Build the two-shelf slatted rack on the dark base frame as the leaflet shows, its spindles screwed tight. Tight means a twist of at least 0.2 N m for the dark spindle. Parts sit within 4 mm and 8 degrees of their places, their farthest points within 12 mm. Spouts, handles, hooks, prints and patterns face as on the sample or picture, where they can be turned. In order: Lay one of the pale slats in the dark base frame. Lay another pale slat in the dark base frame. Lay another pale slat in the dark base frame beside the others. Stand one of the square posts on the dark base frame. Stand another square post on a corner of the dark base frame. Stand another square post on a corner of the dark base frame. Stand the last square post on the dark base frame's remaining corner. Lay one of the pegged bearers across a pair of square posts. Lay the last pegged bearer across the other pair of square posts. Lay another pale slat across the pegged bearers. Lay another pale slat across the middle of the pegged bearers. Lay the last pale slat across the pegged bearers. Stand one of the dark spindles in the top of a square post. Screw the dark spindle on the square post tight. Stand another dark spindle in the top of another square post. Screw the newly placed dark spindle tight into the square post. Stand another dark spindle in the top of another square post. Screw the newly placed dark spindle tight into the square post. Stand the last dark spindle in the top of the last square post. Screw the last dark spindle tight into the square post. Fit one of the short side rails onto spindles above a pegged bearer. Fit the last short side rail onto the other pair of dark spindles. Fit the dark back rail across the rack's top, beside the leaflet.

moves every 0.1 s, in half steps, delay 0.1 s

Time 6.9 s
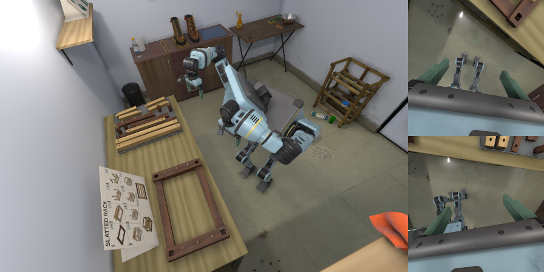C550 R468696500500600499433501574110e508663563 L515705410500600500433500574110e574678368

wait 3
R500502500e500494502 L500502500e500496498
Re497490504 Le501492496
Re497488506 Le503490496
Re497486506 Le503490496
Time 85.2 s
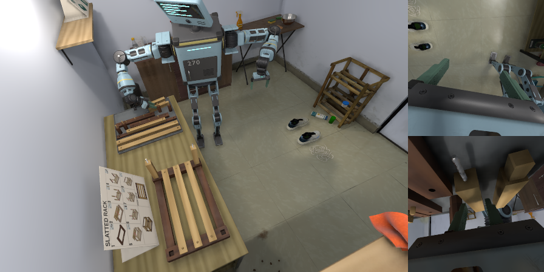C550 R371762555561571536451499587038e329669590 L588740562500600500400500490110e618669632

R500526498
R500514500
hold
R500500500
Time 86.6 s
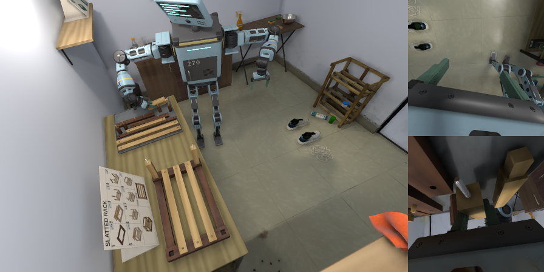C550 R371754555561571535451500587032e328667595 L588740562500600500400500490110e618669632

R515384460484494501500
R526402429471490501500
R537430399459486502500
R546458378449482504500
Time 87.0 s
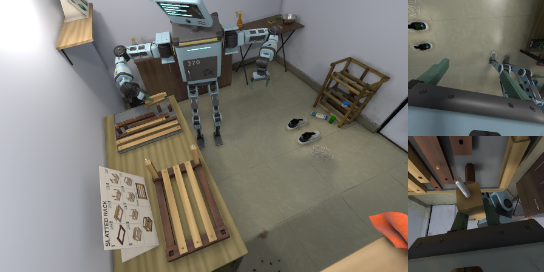C550 R375734544558577526446512583032e328665601 L588740562500600500400500490110e618669632

R548472368444480505500
R548474368446482508500
R548472368445480511500
R546472366447480516500
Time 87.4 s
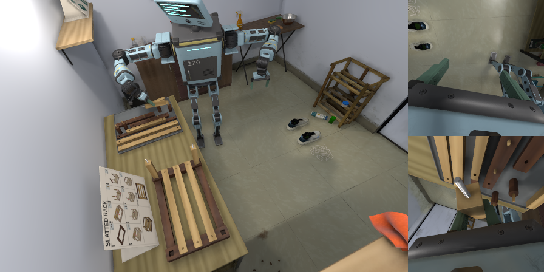C550 R385728516551586502434538564032e329665587 L588740562500600500400500490110e618669632

R546474366448478518500e526490413
R546474366448478520500
R544470365449478524500
R544472365451478527500
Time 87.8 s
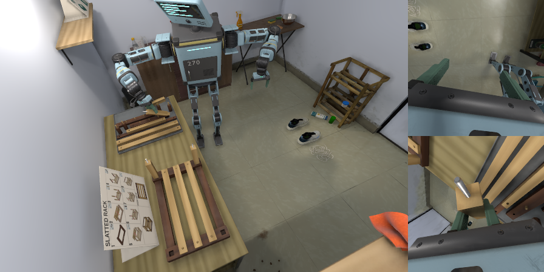C550 R395722487540588476419547535032e334664569 L588740562500600500400500490110e618669632

R544470365452478531500e552486413
R544470367454480533500e560484415
R544468365456480535500e568484416
R543472369459482538500e576488419
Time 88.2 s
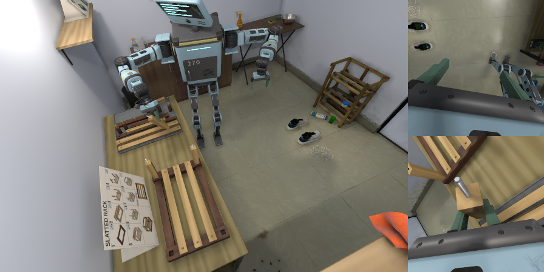C550 R404715458526584452406533507032e345661551 L588739562500600500400500490110e618669632

R540470377464484537500e579490426
R536470388466486535500e577492437
R528480415473488528500e562496455
R519486442481492519500
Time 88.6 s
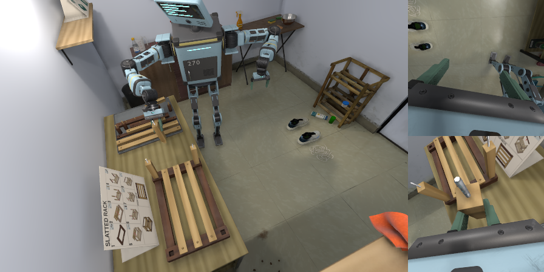C550 R414709431511573433401505489032e365659532 L588740562500600500400500490110e618669632

R507494471490496511500
hold
hold
R498500500
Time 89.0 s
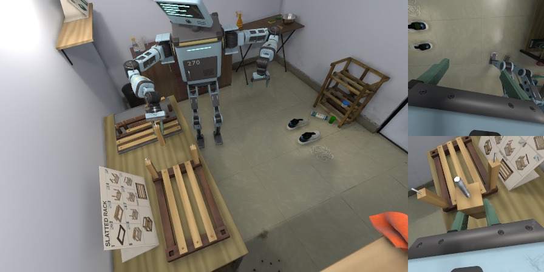C550 R414708427509570430401500487032e368659530 L588740562500600500400500490110e618669632

hold
hold
B507502502
B518504505
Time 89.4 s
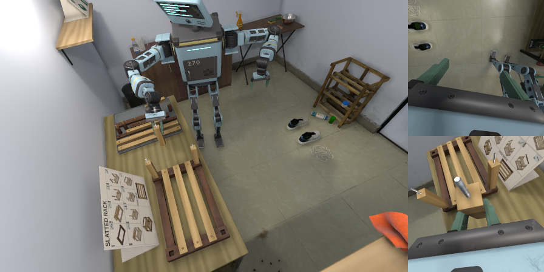C550 R414708427509570430401500487032e368659530 L588740562500600500400500490110e618669632

B531507508
B543510510
B552512512
B557514514
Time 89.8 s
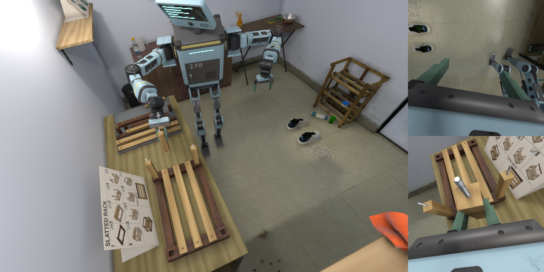C550 R424708412511570430401500484032e374659516 L594739551500600500401500488110e622669623

B560515516
B560515516
B557514514
B552512513
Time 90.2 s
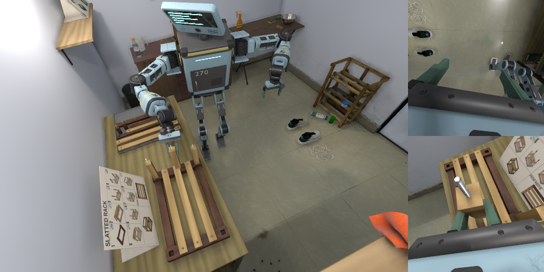C550 R443708384514571431402500480032e388659487 L607740531500600500401500483110e631669605

B544510511
B533508509
B521505505
B509502502
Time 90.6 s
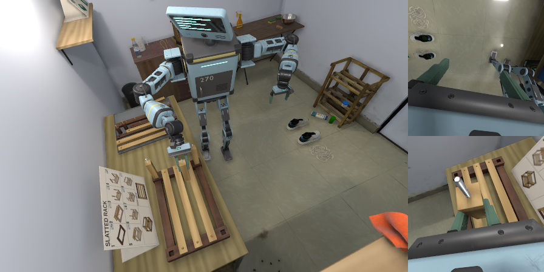C550 R457709366516571431403500477032e399659465 L616740518500600500402500480110e638669591

B507501502
B516502504
B531504508
B544506511
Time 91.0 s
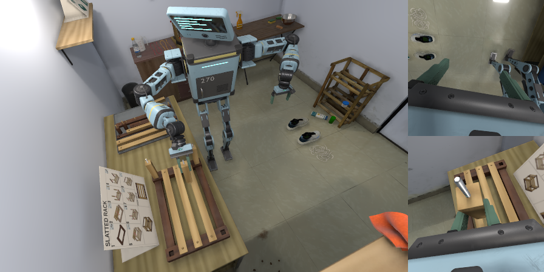C550 R459707362517570431403500476032e402659460 L617739516500600499402500479110e639669588

B553508513
B559508514
B562509515
B562509516
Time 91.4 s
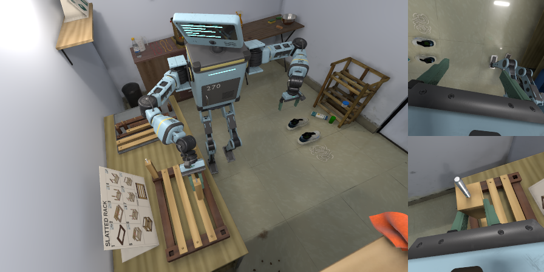C550 R479708334520570432404500471032e417659428 L629739495500600500403500475110e648669568

B559508515
B553507513
B545506511
B535505509
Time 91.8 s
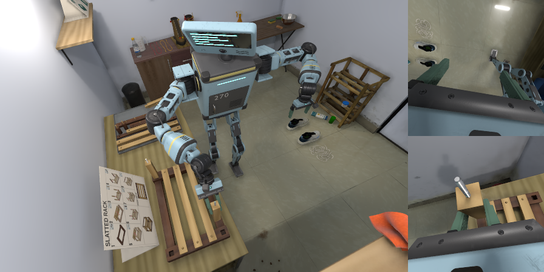C550 R495709313522571433405500468032e428659408 L639740479500600500404500471110e654669555

B522503506
B509501502
hold
hold
